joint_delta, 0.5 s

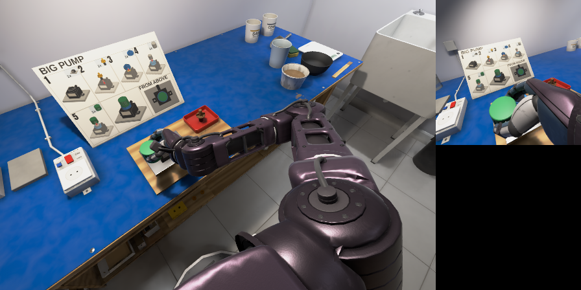R joints 53 54 -78 139 5 -76 141, 461 -78 161, 45 64 -63, 82 -58 0, 46, tips 12 9 105, 20 67 105, 5 68 105, -8 34 49, -18 33 45. Torso joints 627. Base. Camera 110 -46 580, 48 -36 -80, -60 -80 0

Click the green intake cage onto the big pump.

R542545542349604670424485t501513499i499493499m500494499r500501498l500501499 B500500500
